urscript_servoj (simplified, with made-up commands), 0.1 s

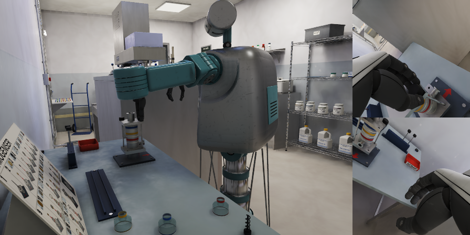R joints 96 55 -83 127 77 -63 31, 420 -129 258, 0 0 -100, 71 71 0, 38, tips 14 20 124, 24 73 125, 7 73 125. L joints 54 79 -50 138 74 -60 18, 369 240 208, 0 1 -100, -76 64 1, 19, tips 15 -30 125, 24 -63 126, 7 -64 126. Torso joints 366. Base. Camera -372 1018 393, 56 -81 -18, -82 -57 -3
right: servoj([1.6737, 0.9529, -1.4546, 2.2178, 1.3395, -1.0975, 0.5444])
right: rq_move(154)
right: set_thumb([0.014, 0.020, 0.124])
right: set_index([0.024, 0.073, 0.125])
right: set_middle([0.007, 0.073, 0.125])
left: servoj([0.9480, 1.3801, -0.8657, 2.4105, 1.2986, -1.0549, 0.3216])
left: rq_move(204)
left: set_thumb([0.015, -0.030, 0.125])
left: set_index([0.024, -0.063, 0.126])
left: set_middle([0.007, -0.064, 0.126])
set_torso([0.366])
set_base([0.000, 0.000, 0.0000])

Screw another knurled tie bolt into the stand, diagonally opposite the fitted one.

right: servoj([1.6742, 0.9521, -1.4547, 2.2179, 1.3389, -1.0982, 0.5452])
right: set_thumb([0.015, 0.020, 0.124])
left: servoj([0.9520, 1.3733, -0.8611, 2.3312, 1.4823, -1.0269, 0.0087])
left: rq_move(249)
left: set_thumb([0.018, -0.051, 0.118])
left: set_index([0.023, -0.054, 0.122])
left: set_middle([0.006, -0.054, 0.121])
set_base([0.000, 0.000, 0.0001])
